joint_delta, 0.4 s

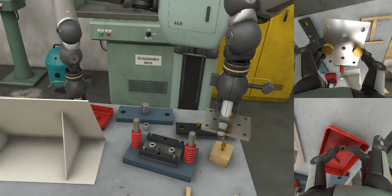R joints 109 53 -126 105 -68 6 -77, 502 -336 34, -1 0 -100, -81 -59 0, 17, tips 0 -18 144, 23 83 144, 0 17 146, -23 79 145. L joints 123 27 -124 90 -72 30 -32, 585 193 194, 0 -1 -100, 100 0 0, 89, tips 0 54 145, 23 -52 147, 0 -52 146, -23 -52 147. Torso joints 697. Base. Camera 1183 178 610, -80 -28 -53, -34 94 2

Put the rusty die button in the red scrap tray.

R510504503506490505501505t500497500i500502499m500503500r500503499 L503499501501497501500485t500451489i500528497m500530497r500529497 B500500500
